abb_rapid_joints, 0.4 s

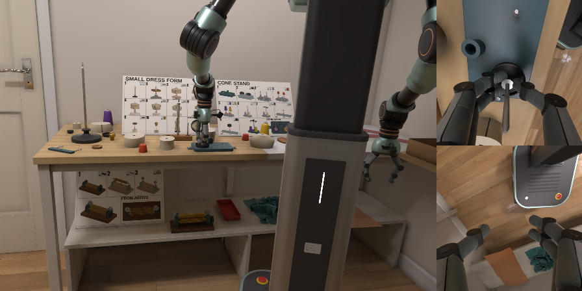R joints -43 2 98 2 -54 -90, 111 -245 767, 0 0 -100, 0 100 0, 59, tips 0 -39 145, 12 38 146, -12 38 146. L joints -22 29 85 29 -64 23, 262 420 793, 0 1 -100, -90 -44 0, 5, tips 0 12 144, 12 -11 145, -12 -10 145. Torso joints 914. Base. Camera -1032 174 1151, 95 13 -27, 15 -99 6
T_ROB_R: MoveAbsJ [-43.2,1.6,97.6,1.5,-54.5,-89.8], vmax, fine, tool0;
T_ROB_R: g_MoveTo 59.4;
T_ROB_R: Set_thumb [0.0,-38.9,145.4];
T_ROB_R: Set_index [11.5,37.6,146.4];
T_ROB_R: Set_middle [-11.5,37.6,146.4];
T_ROB_L: MoveAbsJ [-22.1,28.6,85.1,29.2,-63.6,23.4], vmax, fine, tool0;
T_ROB_L: g_MoveTo 5.4;
T_ROB_L: Set_thumb [0.0,12.1,143.9];
T_ROB_L: Set_index [11.5,-10.9,145.3];
T_ROB_L: Set_middle [-11.5,-9.8,145.1];
Set_torso [914.1];
Set_base [0.0,0.0,0.0];

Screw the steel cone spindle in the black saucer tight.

T_ROB_R: MoveAbsJ [-43.2,1.7,97.5,1.6,-54.4,-89.8], vmax, fine, tool0;
T_ROB_R: g_MoveTo 59.8;
T_ROB_R: Set_thumb [0.0,-39.2,145.5];
T_ROB_R: Set_index [11.5,37.9,146.4];
T_ROB_R: Set_middle [-11.5,37.9,146.4];
T_ROB_L: MoveAbsJ [-22.3,29.1,85.2,29.9,-63.3,-25.6], vmax, fine, tool0;
T_ROB_L: g_MoveTo 0.0;
T_ROB_L: Set_thumb [0.0,-11.1,130.9];
T_ROB_L: Set_index [11.5,8.2,136.3];
T_ROB_L: Set_middle [-11.5,7.2,137.0];
Set_base [-0.1,-0.1,0.0];
